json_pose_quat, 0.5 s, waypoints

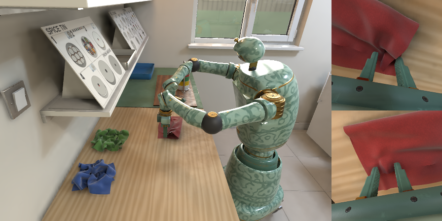R 597 -32 16, 1 0 -100, 5 100 0, 30. L 618 141 18, 0 -1 -100, 0 100 -1, 35. Base. Camera 615 1111 676, 0 -88 -47, -100 -1 2
{"right": {"position": [0.597, -0.032, 0.016], "rotation": [0.004, 0.026, 1.000, 0.002], "gripper": 0.030}, "left": {"position": [0.618, 0.141, 0.018], "rotation": [0.002, 0.001, -1.000, 0.004], "gripper": 0.035}, "base": [0.000, 0.000, 0.000]}

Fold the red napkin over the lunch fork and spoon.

{"right": {"position": [0.597, -0.032, 0.014]}, "left": {"position": [0.618, 0.141, 0.016], "rotation": [0.001, 0.001, -1.000, 0.004]}}
